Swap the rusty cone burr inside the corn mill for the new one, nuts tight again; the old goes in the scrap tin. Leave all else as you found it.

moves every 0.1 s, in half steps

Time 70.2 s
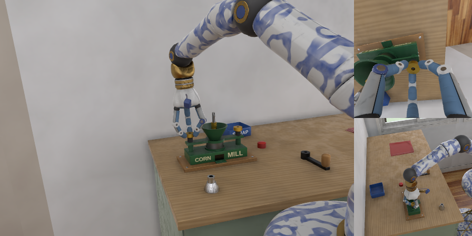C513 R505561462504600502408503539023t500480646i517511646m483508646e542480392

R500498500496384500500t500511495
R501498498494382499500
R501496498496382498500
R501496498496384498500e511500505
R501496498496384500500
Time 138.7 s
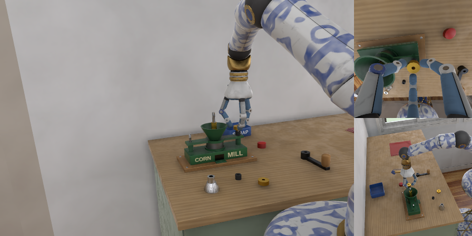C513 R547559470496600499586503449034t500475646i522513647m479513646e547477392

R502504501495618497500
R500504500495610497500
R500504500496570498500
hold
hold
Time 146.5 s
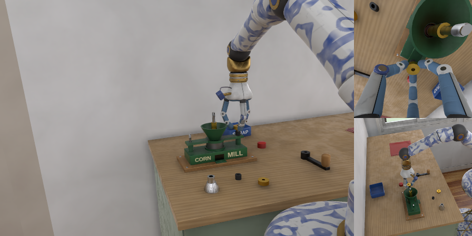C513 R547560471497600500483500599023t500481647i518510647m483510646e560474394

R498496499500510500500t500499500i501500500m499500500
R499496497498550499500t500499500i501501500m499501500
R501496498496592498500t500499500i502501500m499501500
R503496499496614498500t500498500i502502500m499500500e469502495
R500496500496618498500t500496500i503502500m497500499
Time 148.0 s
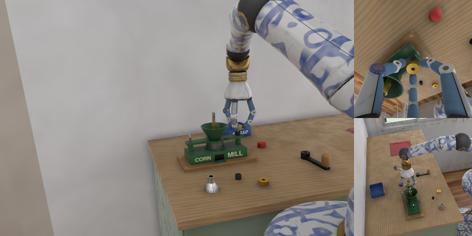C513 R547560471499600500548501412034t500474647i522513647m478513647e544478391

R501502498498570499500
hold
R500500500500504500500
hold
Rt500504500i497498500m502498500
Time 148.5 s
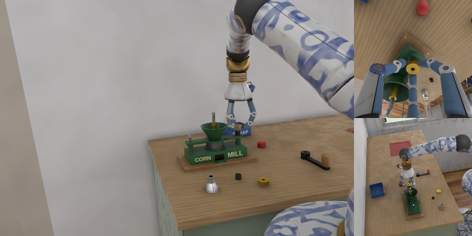C513 R547560470498600500528501404034t500474647i522512647m478513647e542479391

R500500500500498500500t500506500i495497500m504497500
Rt500506500m504497500
R500500500500496500500t500501500i495497500m505498500
Ri500500499m505498500
R500500500500496500500t500503499i498499499m501500500
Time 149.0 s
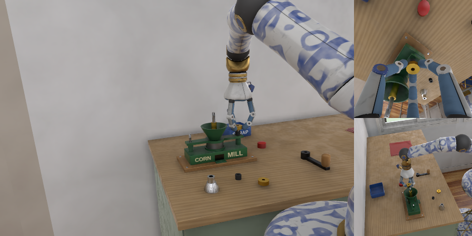C513 R547560470498600500531501405026t500478647i519511647m483510647e542479391

R500500500500488500500t500509497i492495496m507496497
R500500500500450500500t500512495i486492494m511494494
R501500498502410501500m512493493
R501500498504388502500t500512495i487491493m512493493
R501498498504384502500t500513495i486490493m514493493
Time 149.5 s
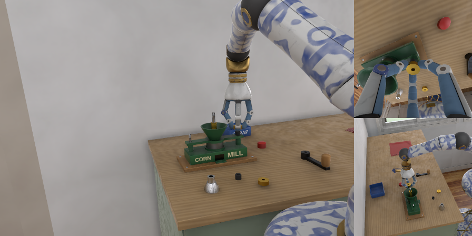C513 R547560470498600500583501444023t500480647i517511647m483509646e545477392

R500498500502384501500t500514494i484489492m515493492e517492501
R500498500502382501500t500515493i483489491m516492491
R500498500502382501500
R501498498504384502500
R500498500504384502500
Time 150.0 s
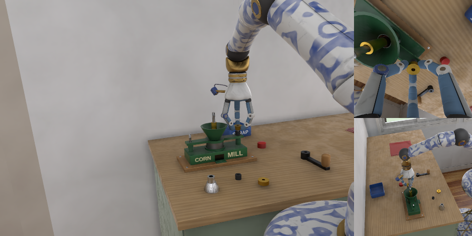C513 R547560470499600500589501545023t500480647i517511647m483509646e551475392

R500498500502384501500
R500498500502382501500
R500498500502382501500
R500498500502384501500
R500498500502392501500
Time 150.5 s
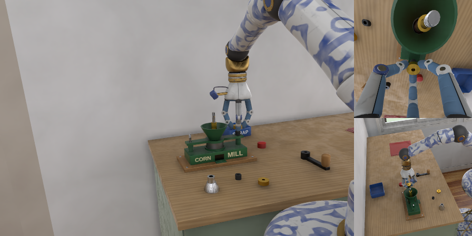C513 R547560471499600500504500600023t500481647i517510647m483510646e557474393

R500496500501430503500
R501494498
R500494500500496500500t500512495i486490492m514493493
R500494500t500509496i489492494m512494494
hold
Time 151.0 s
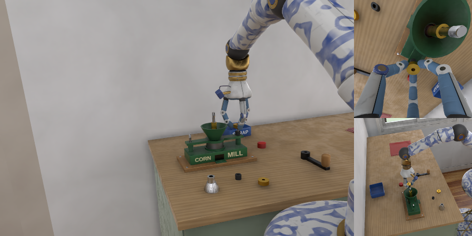C513 R547559471499600500483500598023t500480647i518510647m484510646e560473393

Ri488492494
Rt500510496
hold
R501496498
R501482498500496500500
R506470496500492500500
R525478489500484500500i487493494m511493495
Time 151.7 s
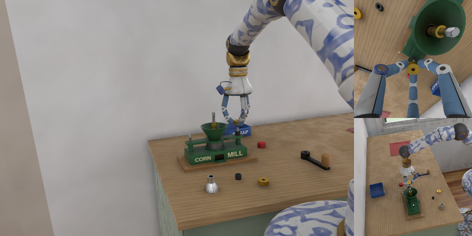C513 R548555470499600500479500598023t500480647i518509647m484510646e560472392

R550494479500476500500
R571516471501470498500t500511495i485492492m512492493
R582536465501468498500t500512495i484491492m514491492
R583556464501466498500t500514494i483490491m516490491
R578568466501466498500
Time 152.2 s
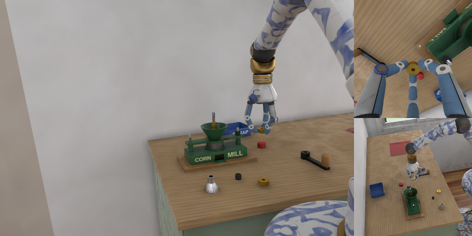C513 R567564462500600501452499588023t500480647i517510647m483509646e569466388

R564578472501468498500
R547582480500470500500
R527574488500470500500
R514558493501474498500
R504538495501484498500
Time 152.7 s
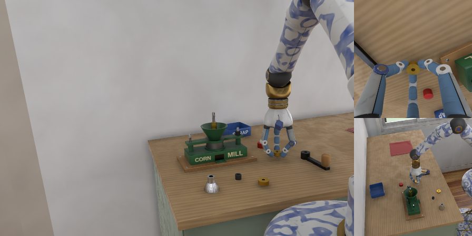C513 R576583458500600501431500573023t500480647i517510647m483509646e575470393

R501522498
R500510500500498500500t500512495i485492492m514492493
Rt500510496i487493494m511493494
hold
R500498500
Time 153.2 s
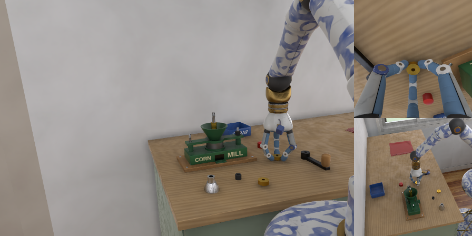C513 R576585458500600501430500571023t500480647i517510647m483509646e575471394

Rt500510496
hold
Rt500505498i494496497m506496497
Rt500501500i499500500m501500500
Rt500499500i501500500m499500500
R500498500t500498500i501501500m499501500
R500498500500502500500i502501500m498501500
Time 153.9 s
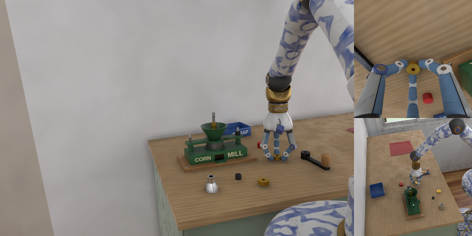C513 R576585458500600501430500571028t500478647i519512647m481510647e575471394

Rt500497500m498501500
R500488500500500500500t500496500i504502500m496502500
R500470500500496500500m497502500
R494446504500486500500i502501499
R483424508500468500500t500500499
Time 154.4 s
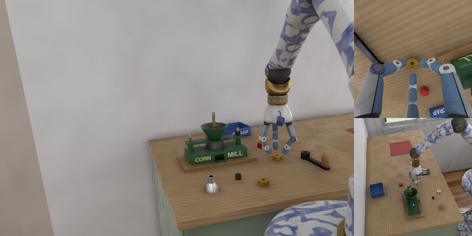C513 R575576458501600501425500567036t500474647i522513647m477513647e575469391

R465414514500452500500
R446414521500444500500
R431422530500442500500
R420432534498442499500
R418448535498442499500
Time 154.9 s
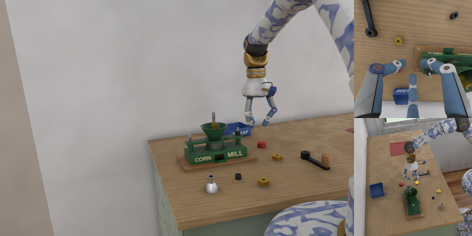C513 R559556465501600500402501522036t500474646i522513646m477513647e573466389

R422466534500442500500
R436486528501444503500
R458504518499446502500
R479512508500460500500
R492510503500480500500
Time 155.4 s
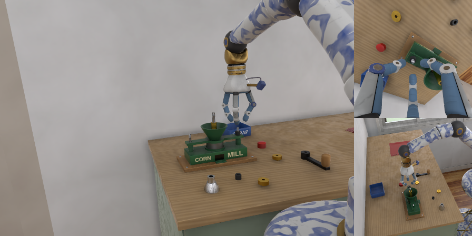C513 R547554470501600500403501478036t500474646i522513646m477513647e569472394

hold
hold
R504516502t500502500i498499500m503499500
R504532502t500501500i499499500m503499499
R502540501t500505498i493496497m508496497
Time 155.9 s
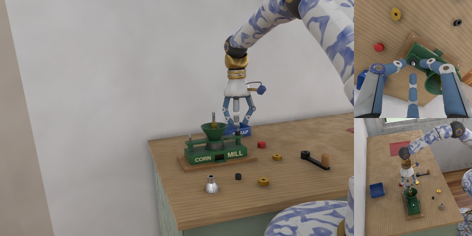C513 R547559471501600500403501477032t500476646i521513646m480512646e569473396

R500540500t500502500i498498500m502499500
R500530500t500503499i496497498m504497498
R500520500t500499502i502501502m498501502
R500510500t500501500i498499500m502499500
Rt500506498i492496497m508495497
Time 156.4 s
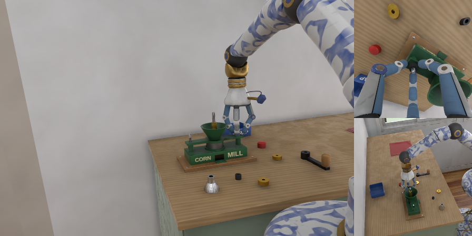C513 R547565471501600500403501477025t500478646i518510646m483510646e569475397

Rt500500501i500500501m499501500
Rt500498501
Ri505503502
Rt500502500i499499501m500500501
Rt500505500i496498500m502498501
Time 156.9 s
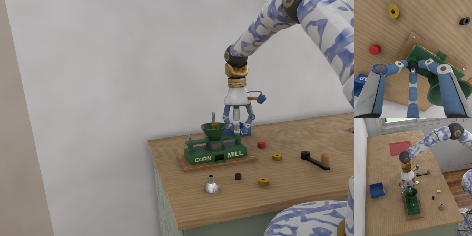C513 R547565471501600500403501477025t500479647i517510647m482510646e569475397

Rt500505500m503498501
R500500500500502500500t500505500i495497500m504498500
Rt500505500i496497500m505497500
Rt500505500i496497500m505497500
Rt500500499i500500499m502499500
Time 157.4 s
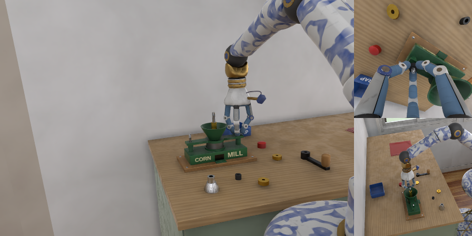C513 R547565471501600500402501478014t500485647i513508648m486508648e569475397

Rt500503498i495497497m504498497
Rt500507497i490494495m508495495
Rt500507497i491495495
Ri492495496m507496496
R500496500
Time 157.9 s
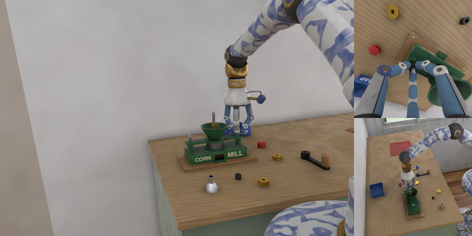C513 R547565471501600500403501478013t500486646i512507646m487507646e569475397

R500480500
R501464498502502501500
R501454498502506501500
R506456501500512500500
R527472504498534499500
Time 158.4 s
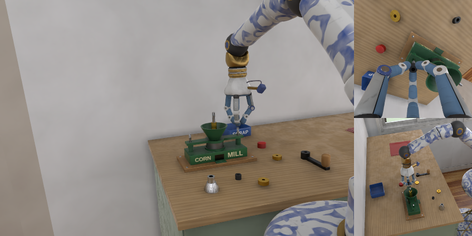C513 R548556471501600501401501485013t500486646i512507646m487507646e569472395

R550492506500556500500
R577516509500568500500
R597536510500574500500t500507497i490494495m509495496
R603554511500576500500t500508496i489494494m510495495e521514512
R600566509500578500500m511495495
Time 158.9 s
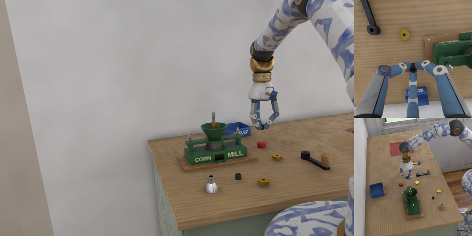C513 R571564473500600501412500548012t500486646i512507646m487507646e574473396

R588576510500576500500
R575580509500574500500t500508496i489493494
R551576504500570500500
R526562501500564500500
R509542500501542498500
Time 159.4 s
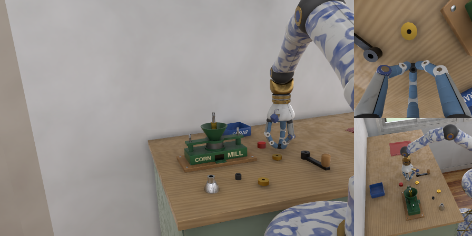C513 R585582474500600500457500590012t500486646i512507646m487508646e577482402

R503526499501518498500
R500512500
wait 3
Rt500504498i494497497m505497497
Rt500499500i499500500m501500500
Ri501500500m499501500
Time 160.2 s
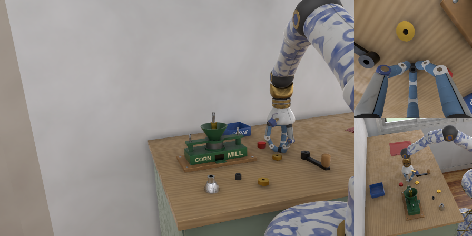C513 R585585474501600501461500592014t500485646i513507647m487508647e577483403

R500500500500502500500t500499500i501501500m499501500
Rt500498500i502501500m498501500
R500494500t500497500i502501500m498501500
R500476500t500492500i508505500m493504500
R498452499500502500500t500487500i512507500m489506500
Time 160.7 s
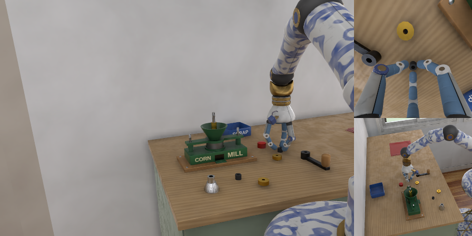C513 R585581474501600501462500592026t500479646i518510647m482511647e576482402

R484424497500512500500t500483500i515509500m485508500
R465404495500520500500t500482500i516509500m484509500
R442400491500524500500t500482500i516509500m483510500
R428406489498526499500t500482500i516510500m483510500
R416414487498528499500t500483500i516509500m484509500
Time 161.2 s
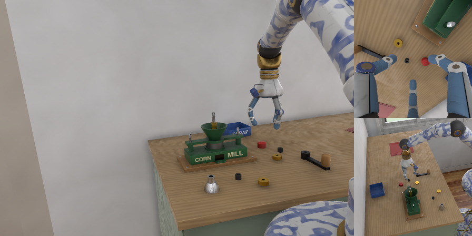C513 R572557472501600501481499598081t500451647i541524647m458524647e570473395

R407420487499528502500t500489500
R403428486499528502500
R399434484498528499500
R393442483498528499500
R390450484499528502500
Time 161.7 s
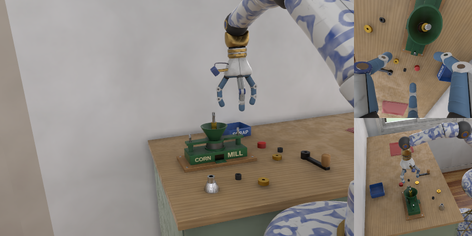C513 R545540469501600501507499600098t500443647i550528647m450528647e559469389

R397464485499526502500
R406482485500526500500
R432504490500524500500
R460518495499522502500
R486516498499514502500
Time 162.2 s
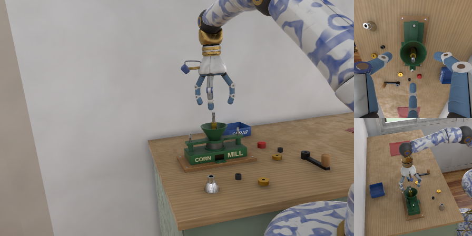C513 R526538466500600501528499596099t500443647i550529647m450528647e550471388

R498508499
hold
hold
R499524502
R499550502
R499572502
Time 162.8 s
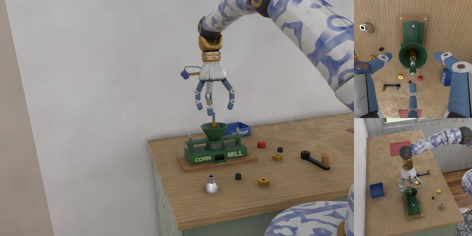C513 R526544466500600500529499596099t500443647i550529647m450528647e549472389

R500582500
R501582498
R500572500
R500550500
R501532498
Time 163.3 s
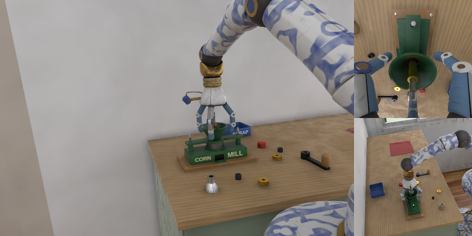C513 R526563466500600500529500596099t500443647i550529647m450528647e547476392

R501514498
R500504500
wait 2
Rt500504500i498499500m502499500
Rt500506500i496498500m504498500
hold
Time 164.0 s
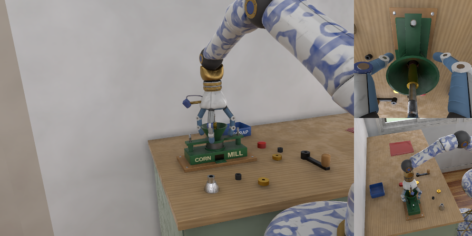C513 R526565466500600501529499596092t500447647i548527647m452527647e547476392

Ri496498500m504498500
R500500500500502500500i496498500m504498500
Rt500501500i496498500m504498500
Rt500504500i496498500m504498500
Rt500505500i496498500m504498500
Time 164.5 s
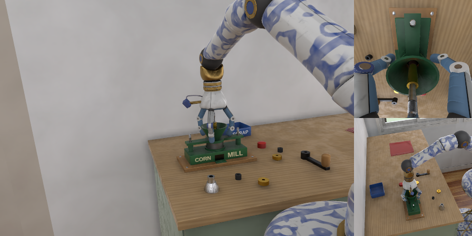C513 R526565466500600501530499595082t500451647i542525647m457525647e547477392

Rt500505500i496497500m504498500
Rt500505500i496497500m504497500
R500500500500502500500t500505500i496497500m504497500
Rt500505500i495498500m504497500
Rt500505500i495498500m504498500
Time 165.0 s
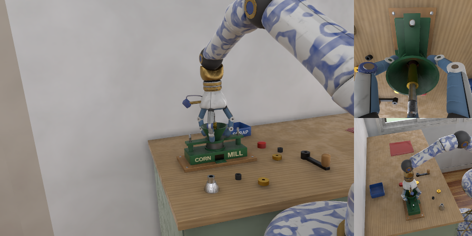C513 R526565466501600501531499595069t500458647i536521647m462521647e547477392

Rt500505500i495497500m505498500
Rt500499500i495497500m505498500
Rt500498500i495497500m505497500
Ri495497500m504497500
Ri495497500m504497500
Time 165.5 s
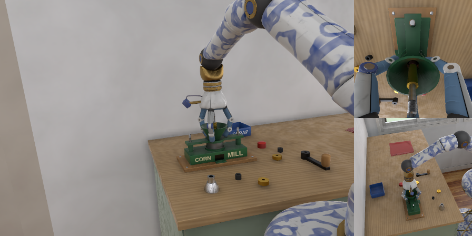C513 R526565466501600501531499595059t500458647i529517647m468518647e547477392

Ri495497500m505497500
Ri499500500
R501496498m505498500
R501484498t500502499i496498498m502499499
R500470500t500506499i491494497m506497498
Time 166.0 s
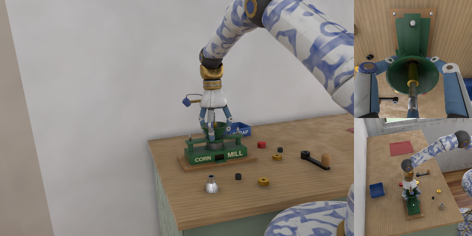C513 R526563466501600501531499595055t500459646i528516647m472516647e547476391

R500460500t500509498i487492495m510494496
R501456498t500509498i487492495m511494496
R500452500t500507499m511494496
R501444498t500505500
R500426500t500504500m511495497
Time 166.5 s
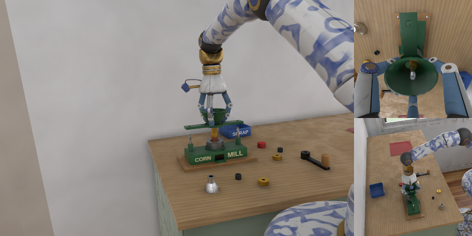C513 R526551466500600501531499595047t500464646i525514646m474515646e548473389

R502414501i489495497
R508414502500504500500
R521426503500508500500
R546450510500512500500
R571476518500512500500
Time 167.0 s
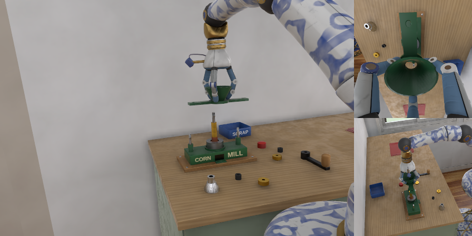C513 R533533468500600501537499593047t500464646i525514646m474515646e552470388

R590502520500512500500i489496496m510495497
R598520521500514500500
R600532522500514500500
R600540522498514499500
R598544521500516500500i488497496m510496497
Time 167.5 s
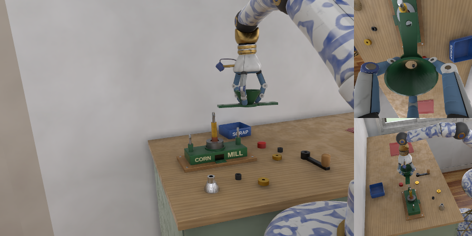C513 R559540473500600500548500588047t500464646i525514646m474515646e561471392

R596546521500516500500
R593548519501514498500
R592550521501514498500
R590554520500516500500
R590556520500516500500
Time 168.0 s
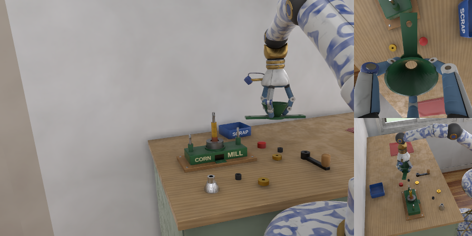C513 R583554479500600500560500580047t500464646i524515646m474515646e571477398

R590558520502514501500
R590558520503514499500
R588560519501514498500
R584562519501514498500
R578564517500514500500
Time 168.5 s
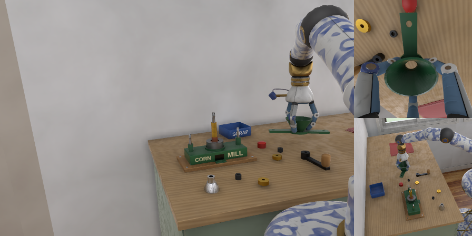C513 R606571484500600500570500572047t500464646i524515646m474515646e582489407

R570564515502512501500
R549552509502510501500
R524538505501508498500
R508526502501506498500
R502518501
